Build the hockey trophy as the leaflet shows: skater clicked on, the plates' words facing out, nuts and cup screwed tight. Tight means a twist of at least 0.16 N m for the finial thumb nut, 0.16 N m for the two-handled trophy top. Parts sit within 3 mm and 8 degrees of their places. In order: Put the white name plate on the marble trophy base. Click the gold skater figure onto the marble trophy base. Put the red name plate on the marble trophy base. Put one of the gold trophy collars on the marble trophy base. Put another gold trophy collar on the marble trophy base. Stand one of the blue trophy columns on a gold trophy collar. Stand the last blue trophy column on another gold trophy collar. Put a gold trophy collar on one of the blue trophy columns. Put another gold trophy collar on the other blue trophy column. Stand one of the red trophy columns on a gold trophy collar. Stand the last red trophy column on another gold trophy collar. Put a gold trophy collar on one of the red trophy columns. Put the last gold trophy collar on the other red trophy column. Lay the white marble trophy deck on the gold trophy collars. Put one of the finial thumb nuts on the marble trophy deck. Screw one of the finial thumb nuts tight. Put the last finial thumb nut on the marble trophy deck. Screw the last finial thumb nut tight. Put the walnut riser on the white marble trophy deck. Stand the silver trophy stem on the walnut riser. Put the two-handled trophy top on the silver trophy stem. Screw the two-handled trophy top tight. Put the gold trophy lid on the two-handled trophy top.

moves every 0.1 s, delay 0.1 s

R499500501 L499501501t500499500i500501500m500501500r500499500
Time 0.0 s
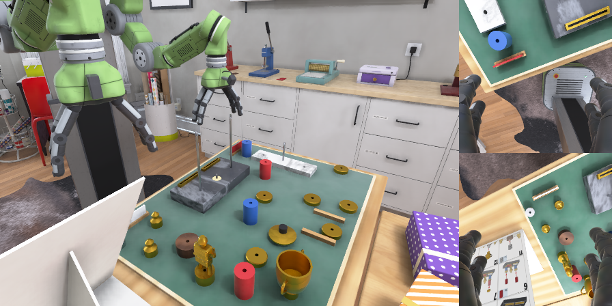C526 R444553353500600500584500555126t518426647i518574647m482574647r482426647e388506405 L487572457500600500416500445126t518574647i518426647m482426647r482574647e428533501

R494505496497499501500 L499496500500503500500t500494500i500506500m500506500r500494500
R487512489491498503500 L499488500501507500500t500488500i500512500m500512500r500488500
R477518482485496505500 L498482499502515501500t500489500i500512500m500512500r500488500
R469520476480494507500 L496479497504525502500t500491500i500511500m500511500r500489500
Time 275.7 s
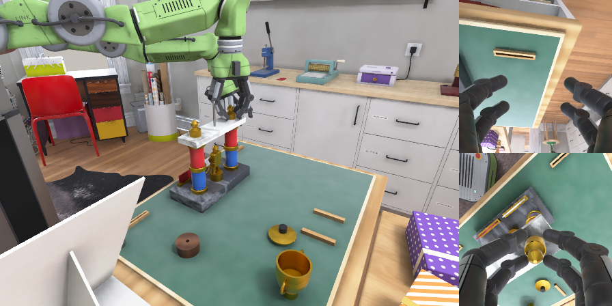C526 R497558420500600500591500542018t519483647i518517646m482517646r482483647e423503399 L506581471538590480547500588068t518542646i518458646m482458647r482542646e404518482

R498501499500444500500
R498501499500443500500
R499500499500443500500
R499500500500443500500
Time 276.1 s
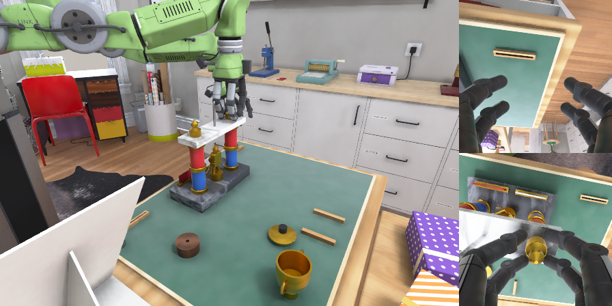C526 R497558420500600500527500596018t519483647i518517646m482517646r482483647e423506400 L506581471538590480547500588068t518542646i518458646m482458647r482542646e404518482

R499500500500444500500
R499500500500444500500
R498501499500444500500
R498501499500443500500
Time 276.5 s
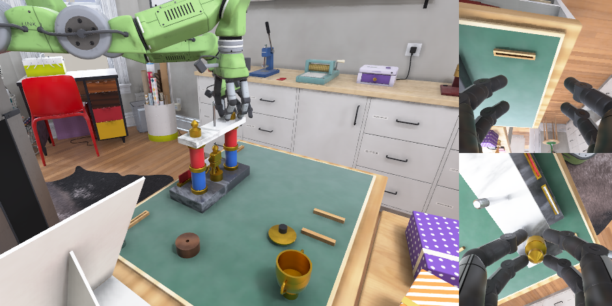C526 R497558420499600500446500584018t519483647i518517646m482517646r482483647e424509400 L506581471538590480547500588068t518542646i518458646m482458647r482542646e404518482

R498500500500443500500
R499500500500444500500
R499500500500444499500
R498500499500443499500
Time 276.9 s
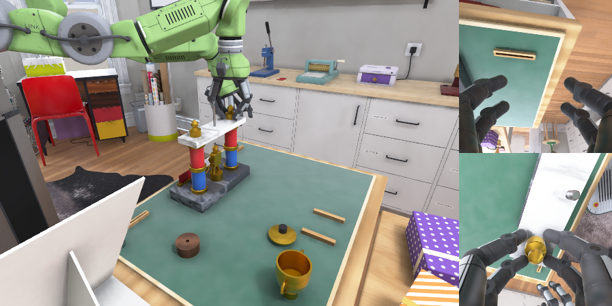C526 R497558420499600500401500514018t519483647i518517646m482517646r482483647e424512400 L506581471538590480547500588068t518542646i518458646m482458647r482542646e404518482

R498501499500443500500
R499501499500444500500
R499500500500448500500
R498500499500467500500
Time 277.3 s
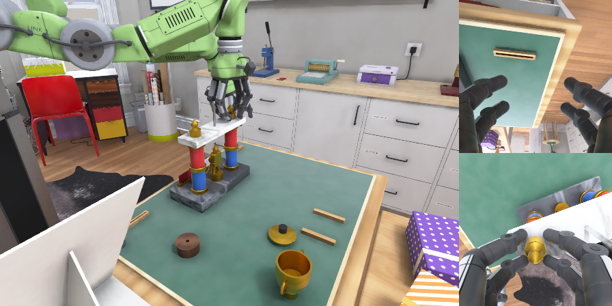C526 R497558420500600500424500435018t519483647i518517646m482517646r482483647e424515400 L506581471538590480547500588068t518542646i518458646m482458647r482542646e404518482

hold
hold
hold
hold
R499500500500506500500t500503500i500498500m500498500r500503500
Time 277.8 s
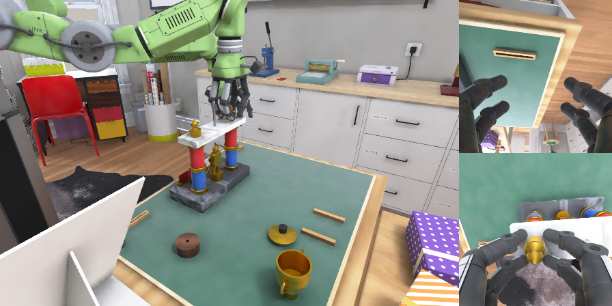C526 R497558420500600500438500421018t519483647i518517646m482517646r482483647e425515400 L506581471538590480547500588068t518542646i518458646m482458647r482542646e404518482

R499500500500511500500t500505500i500496500m500496500r500505500
R499500500500516500500t500505500r500505500
R498501499500520500500t500505500i500496500m500496500r500505500
R498501499500527500500t500505500i500496500m500496500r500505500
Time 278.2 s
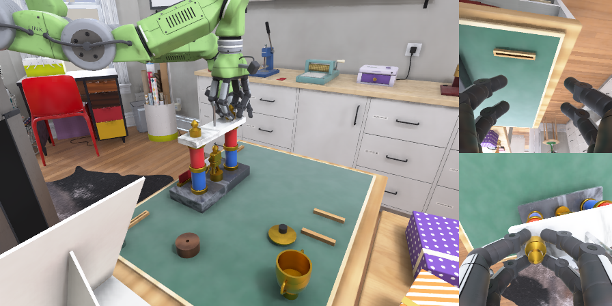C526 R497558420500600500425500434009t519488647i518514646m482514646r482487647e425515400 L506581471538590480547500588068t518542646i518458646m482458647r482542646e404518482

R499500499500535500500t500505500i500496500m500496500r500505500
R499500499500539500500t500505500i500496500m500496500r500503500
R498500499500539500500i500496500m500496500r500499500
R498500499500538500500t499500500i500496500m500495500
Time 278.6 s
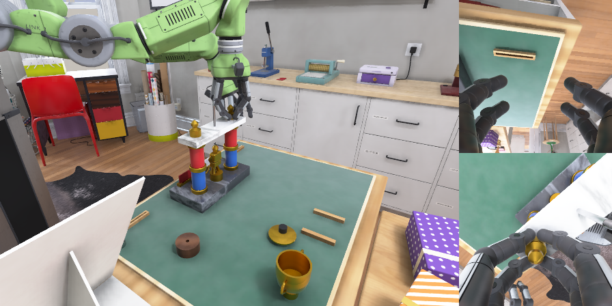C526 R497558420500600500402500481000t519494647i518509646m482510647r482492647e424513400 L506581471538590480547500588068t518542646i518458646m482458647r482542646e404518482

R499500499500539500500i500495500m500501500
R499500499500539500500t500510496i500489495m500488495r500513495
R499501499500538500500t500519490i500478487m500477487r500525487
R499501500500539500500t500526485i500470479m500468479r500533479
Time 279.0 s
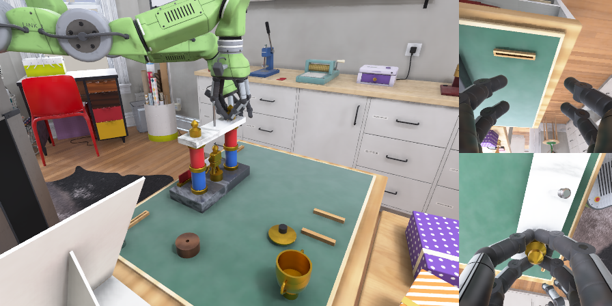C526 R497558420499600500408499539000t519494647i518506646m482507646r482493646e424510400 L506581471538590480547500588068t518542646i518458646m482458647r482542646e404518482

R498500500500539500500r500531480
R498500499500539500500m500470481
R498500499500539500500
R498499499500539500500
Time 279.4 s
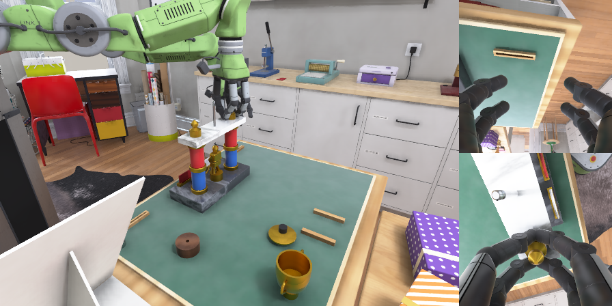C526 R497559420499600500445499584000t519496646i518506646m482506645r482496645e423508400 L506581471538590480547500588068t518542646i518458646m482458647r482542646e404518482

R498499500500538500500
R498500500500538500500
R498499499500539499500
R498499499500539500500
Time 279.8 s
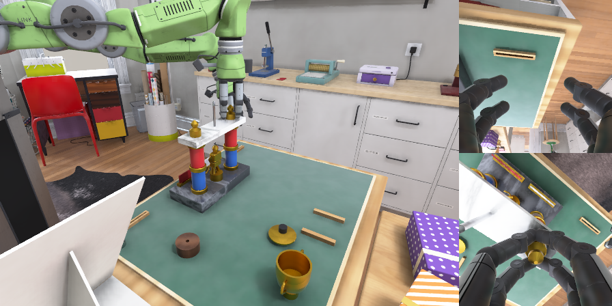C526 R497559420499600500501500600000t519496646i518506646m482506645r482496645e423505400 L506581471538590480547500588068t518542646i518458646m482458647r482542646e404518482

R499500500500536500500t500518490i500477487m500477487r500522487
R499500500500523500500i500476486m500476486r500524486
Ri500477487m500477487r500522487
Rt499520488i500474484m500474484r500525484
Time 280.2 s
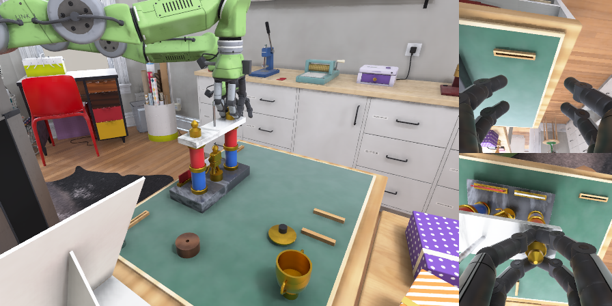C526 R497559420499600500542500591000t519496646i518506646m482506646r482496645e423502399 L506581471538590480547500588068t518542646i518458646m482458647r482542646e404518482

Rt499522487i500471482m500471482r500528482
R498499499500502500500t499523486i500470480m500470481r500529481
R498499499500514500500
R499500499500526500500
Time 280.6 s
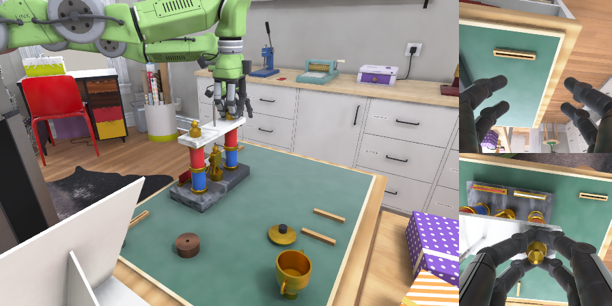C526 R497559420499600500545500589000t519496646i518506646m482506645r482496645e423502399 L506581471538590480547500588068t518542646i518458646m482458647r482542646e404518482

R499500499500532499500t499521488i500473484m500473484r500526484
R498499499500533499500t499517491i500479488m500479488r500521488
R498499499500533500500t499518490i500477487m500477487r500522487
R499500499500533500500t500517491i500479488m500478488r500521488
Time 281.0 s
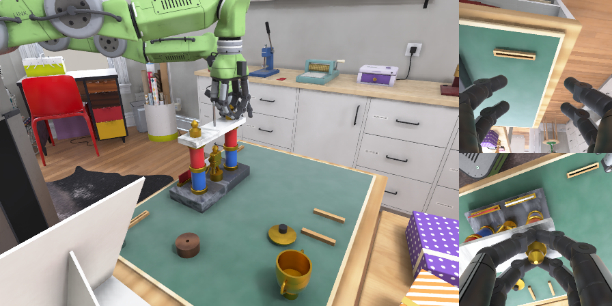C526 R497559420500600500581500559000t519496646i518506646m482507646r482496645e422500399 L506581471538590480547500588068t518542646i518458646m482458647r482542646e404518482

R499500500500533500500
R498499499500531500500t499516491i500480488m500476487r500522487
R498500499500519500500t499520489i500477486m500473484r500525485
Rt499518490i500480489m500477487r500519489
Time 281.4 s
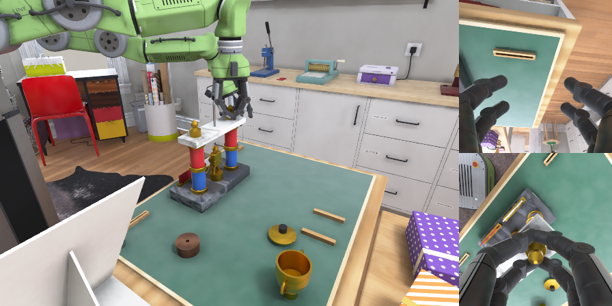C526 R497559420500600500599500516000t519496647i518503644m482506646r482499644e422496399 L506581471538590480547500588068t518542646i518458646m482458647r482542646e404518482

Rt499520488i500477486m500473484r500522486
Rt499523486i500474484m500470481r500524484
Rt499524485i500473482m500468479r500526482
Rm500468479
R499499499t499524485
Ri500474483e502519499
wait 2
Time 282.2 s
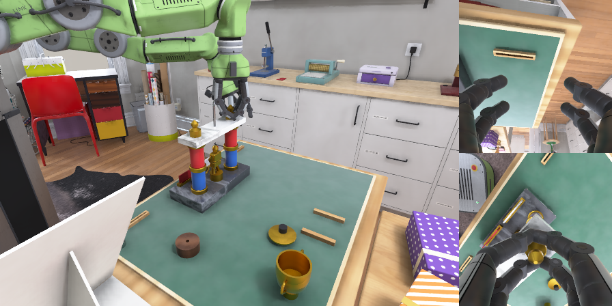C526 R497559420500600500599500515000t519495647i518502644m482507646r482500644e422496399 L506581471538590480547500588068t518542646i518458646m482458647r482542646e404518482

R498499499500514500500
R498499499500528499500r500526483
R499499499500533499500
R499499499500533500500
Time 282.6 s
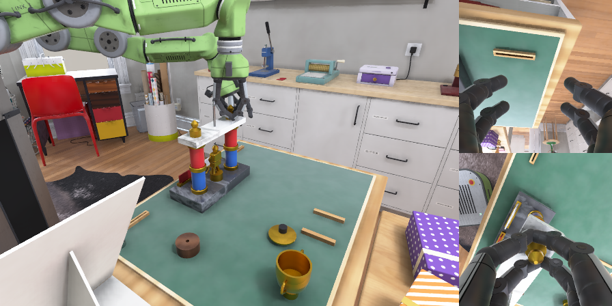C526 R497559420500600500599500488000t519495647i518501644m482507647r482501643e422495399 L506581471538590480547500588068t518542646i518458646m482458647r482542646e404518482

R499499498500533500500
R498499498500533500500
R498499499500534500500
R498499499500532500500t500527484
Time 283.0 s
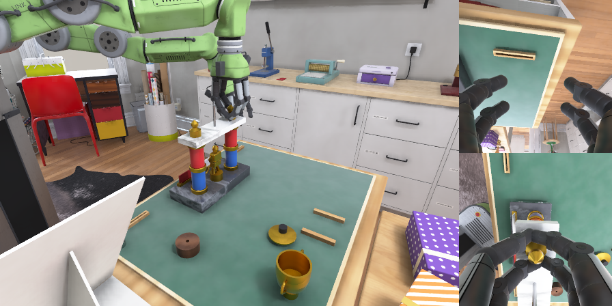C526 R497558420500600500582500442000t519493648i518501643m482509648r482502643e422494399 L506581471538590480547500588068t518542646i518458646m482458647r482542646e404518482

R498499499500520500500m500465477
Rr500523484
hold
hold
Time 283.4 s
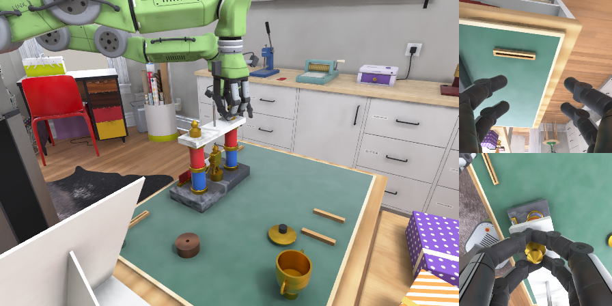C526 R497558420500600500565500424000t519493648i518501643m482510648r482502643e422494399 L506581471538590480547500588068t518542646i518458646m482458647r482542646e404518482

R498500499500514500500
R498500499500528500500
R498500500500533500500t499527484
R498500500500533500500
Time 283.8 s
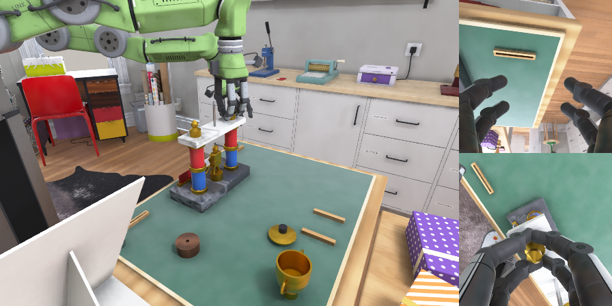C526 R497558420500600500543500410000t519494647i518500643m482511648r482503642e422494399 L506581471538590480547500588068t518542646i518458646m482458647r482542646e404518482

R498500500500533500500
R498500500500533500500
R498500500499533500500
R498501500499531500500
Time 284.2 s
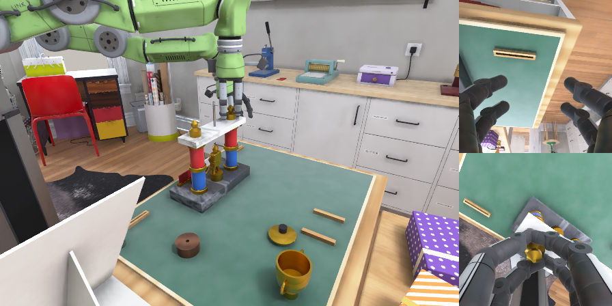C526 R497558420500600500496500400000t519494648i518499643m482512648r482505642e422494399 L506581471538590480547500588068t518542646i518458646m482458647r482542646e404518482

R498501501500520499500
hold
R498503501500502500500
hold
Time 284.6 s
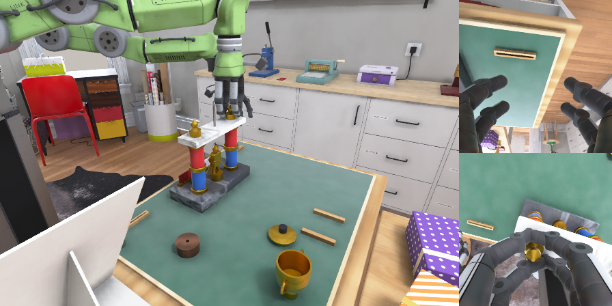C526 R497558419501600500473500404000t519492648i518500643m482513648r482505642e422493399 L506581471538590480547500588068t518542646i518458646m482458647r482542646e405518482

Rt499526484i500477484m500462477r500519486
Rt499518489i500485491m500471484r500511492
R498503501500499500500t499502496i500503500m500489494r500493501
Rt499492498i500516503m500503498r500480504
R499503501500498500500t500491500i500519504m500504499r500477506
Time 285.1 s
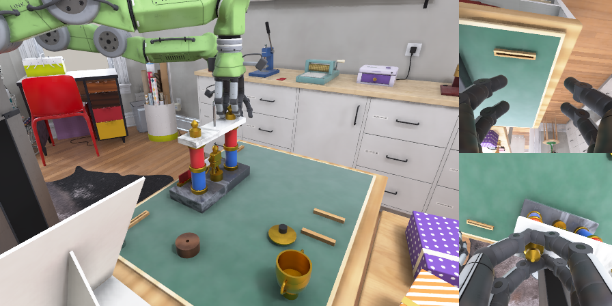C526 R497558419501600500473500404000t519491647i518499642m482513648r482504641e422493399 L506581471538590480547500588068t518542646i518458646m482458647r482542646e405518482

R499502501500498500500t500492501i500522505r500473507
R499502502500495500500t500495501i500512503r500472508
R500503502500482500500t500498500i500503501r500472508
R500502500500467500500i500498500r500494502
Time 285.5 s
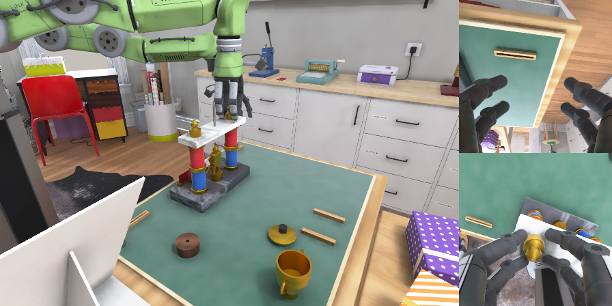C526 R497558420500600499481500402021t519483647i518520647m482516647r482479647e422494399 L506581471538590480547500588068t518542646i518458646m482458647r482542646e405518482

R499501499500456500500r500505500
R497500498500450500500r500510498
R497500499500447500500r500510498
R498500499500447500500r500506499
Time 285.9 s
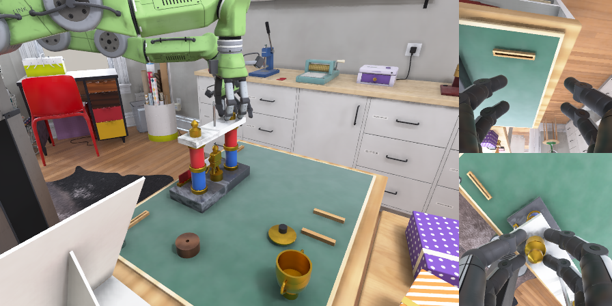C526 R497558420500600500547500412019t519483647i518518647m482517647r482480647e422497399 L506581471538590480547500588068t518542646i518458646m482458647r482542646e404518482

R499501500501447500500r500502500
R499501499500447500500r500499500
R499501499500447500500
R499500500500447500500
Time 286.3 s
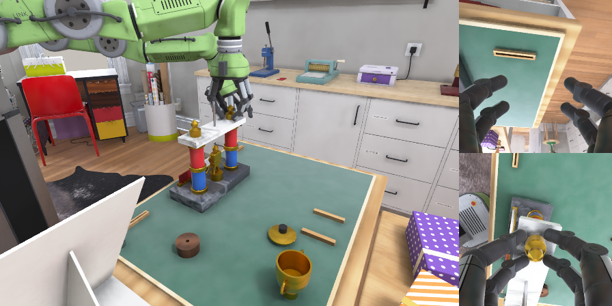C526 R497558420500600500596500473019t519483647i518517647m482517647r482484647e422500399 L506581471538590480547500588068t518542646i518458646m482458647r482542646e405518482

R499500500500448500500
R498500500500448500500
R498500499500447500500
R498501499500447500500
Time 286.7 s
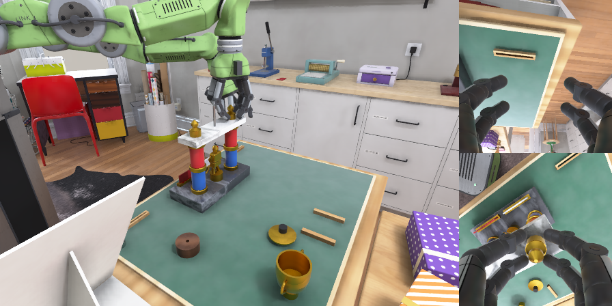C526 R497558420500600500587500550019t519483647i518517647m482517647r482483647e423503399 L506581471538590480547500588068t518542646i518458646m482458647r482542646e404518482

R499501499500447500500
R499501500500451500500
R499500499500469500500
hold
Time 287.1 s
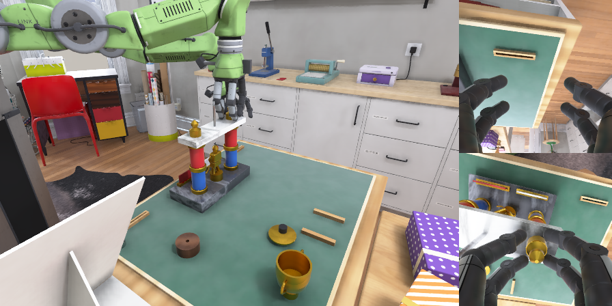C526 R497558420500600500530500595019t519483647i518517647m482517647r482483647e423506399 L506581471538590480547500588068t518542646i518458646m482458647r482542646e404518482

hold
hold
hold
R498501500500506500500t500503500i500497500m500497500r500503500
R498501500500511500500t500505500i500494500m500494500r500505500
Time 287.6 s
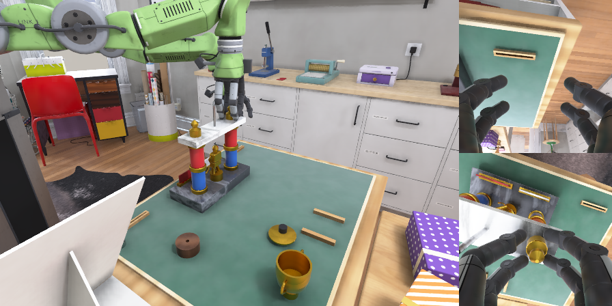C526 R497558420500600500528500596019t519483647i518517647m482517647r482483647e423506399 L506581471538590480547500588068t518542646i518458646m482458647r482542646e404518482

R499500500500516500500
R499500500500520500500t500505500i500494500m500494500r500505500
R499500499500528500500t500505500i500494500m500494500r500505500
R498501499500532500500t500505500i500494500m500494500r500505500
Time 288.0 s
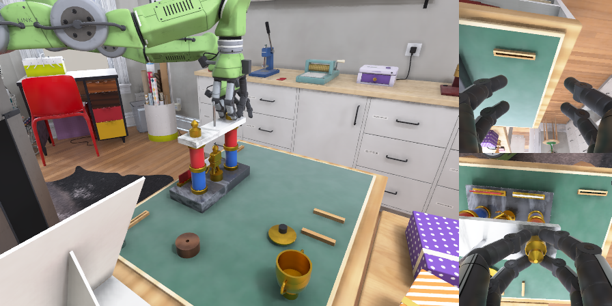C526 R497558420499600500553500585007t519489647i518511647m482510647r482488647e423505400 L506581471538590480547500588068t518542646i518458646m482458647r482542646e404518482

R498501499500522499500t500505500i500494499m500499499r500505500
Rt500505500r500505500
R499501499500501500500t500504498i500492496m500490496r500507497
Rt500512493i500480489m500477489r500519490
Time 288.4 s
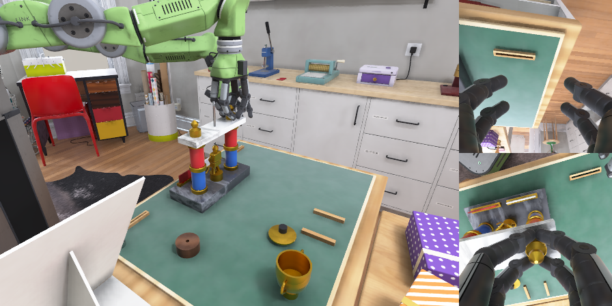C526 R497558420500600500573500568000t519494647i518507647m482509647r482493647e422504399 L506581471538590480547500588068t518542646i518458646m482458647r482542646e404518482

Rt500519488i500469480m500467481r500529481
Rt500522487i500466478m500466478r500532479
Ri500467479m500467479
R498500498500508500500r500531480
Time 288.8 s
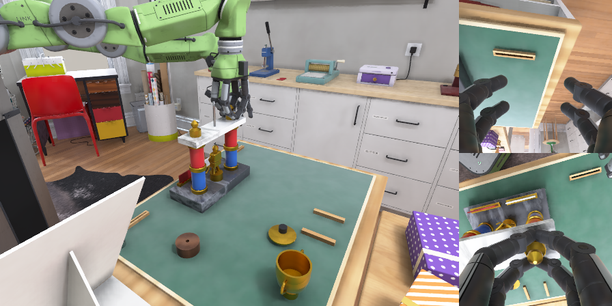C526 R497559420500600500573500568000t519495645i518505646m482504646r482494646e423504400 L506581471538590480547500588068t518542646i518458646m482458647r482542646e404518482

R498500498500521500500
R498500499500530500500
R498500499500533500500
R498499499500533500500m500470480r500528481
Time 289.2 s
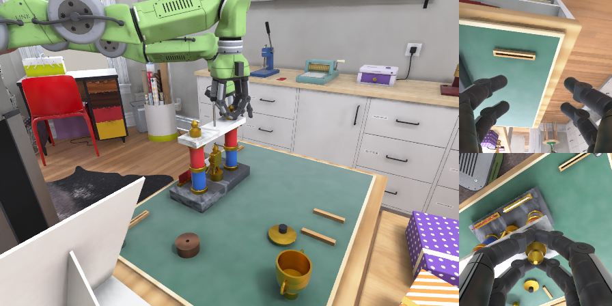C526 R497559420500600500591500541000t519495645i518503645m482503646r482497645e423502399 L506581471538590480547500588068t518542646i518458646m482458647r482542646e404518482

R498499499500533500500i500471480r500527482
R498500499500533499500m500467478
R498500499500534499500
R498500499501526500500i500473481
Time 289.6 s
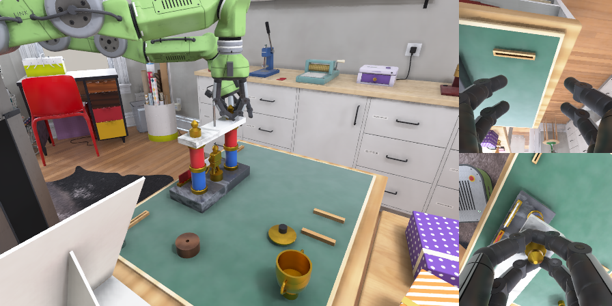C526 R497559420500600500600500493000t519493646i518500644m482507647r482499644e422499399 L506581471538590480547500588068t518542646i518458646m482458647r482542646e404518482

R498500498501513500500
R499500498t499524486m500464476
hold
hold
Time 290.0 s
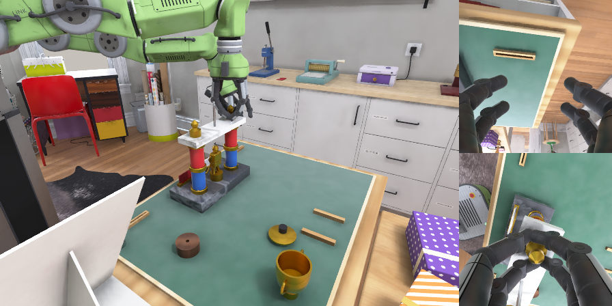C526 R497558420500600500597500475000t519492647i518500644m482508648r482499644e422498399 L506581471538590480547500588068t518542646i518458646m482458647r482542646e404518482

R499500498500514500500
R499500499500528500500
R498500499500533500500
R498500499500533500500i500475483m500465477
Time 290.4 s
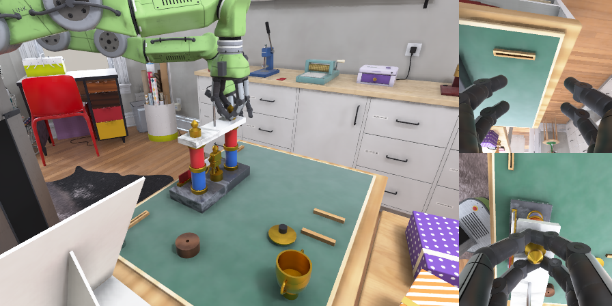C526 R497559420500600500587500451000t519492647i518498643m482507647r482500643e422496399 L506581471538590480547500588068t518542646i518458646m482458647r482542646e404518482

R498500499500533500500
R497500499500533500500i500476483
R497500499500533499500r500523484
R498501499500531500500
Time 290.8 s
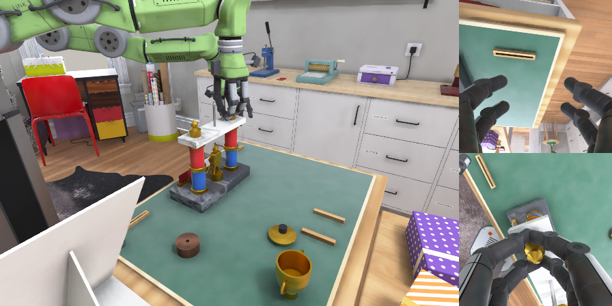C526 R497558420500600500553500415000t519490648i518497643m482509648r482501643e422494399 L506581471538590480547500588068t518542646i518458646m482458647r482542646e404518482

R498501499501520500500m500462475
hold
R498501499500502500500
hold
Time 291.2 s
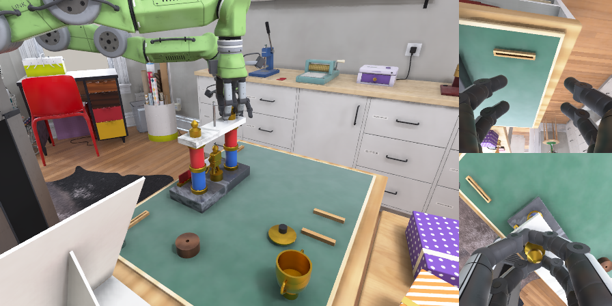C526 R497558420500600500533500406000t519490648i518497643m482509648r482501643e422494399 L506581471538590480547500588068t518542646i518458646m482458647r482542646e404518482

hold
Ri500477484m500463476r500522485
Rt500515491i500490493m500477486r500509493
Rt500491498i500518502m500506496r500482502
Rt500476499i500535504m500525499r500468504
Ri500538505m500528499r500460505
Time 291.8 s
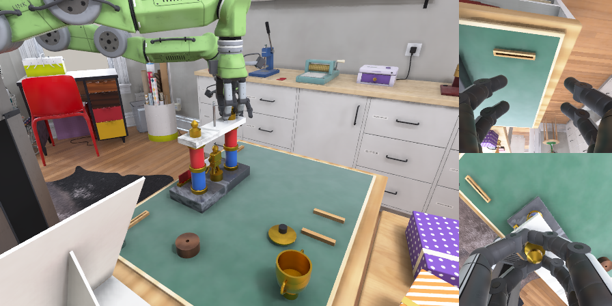C526 R497559420500600500533500406000t519487647i518497642m482510647r482501641e422494399 L506581471538590480547500588068t518542646i518458646m482458647r482542646e404518482

Rt499480500i500544506r500454506
Ri500525501r500474501
Rt500496500i500509500r500493500
R499500500i500501500m500502500r500502500
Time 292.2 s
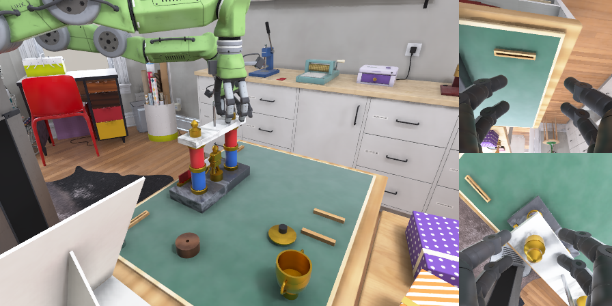C526 R497558420500600500532500405061t518462646i518539646m482537646r482459646e422494399 L506581471538590480547500588068t518542646i518458646m482458647r482542646e404518482

Ri500497500r500504500
Rr500503500
hold
hold
Re501517499
